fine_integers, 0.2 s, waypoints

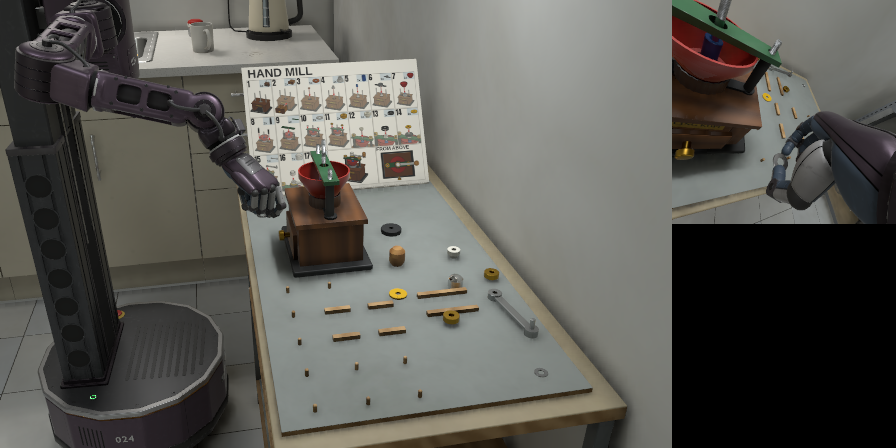R 395 -559 137, 0 1 -100, 81 -59 0, 8, tips 15 25 90, 15 52 92, 5 38 54, -8 35 48, -18 34 44. Base. Camera 395 -1588 656, 11 88 -46, 99 -13 0
39508,-55860,13686,-27951,-14221,-4,774,1483,2451,9043,1530,5198,9156,526,3772,5380,-799,3486,4848,-1817,3440,4351,0,0,0

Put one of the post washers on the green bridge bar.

40674,-54355,23370,-27885,-14315,-39,0,1514,2820,8870,1572,4867,9016,528,3782,5364,-805,3454,4871,-1787,3405,4375,-2,-29,0
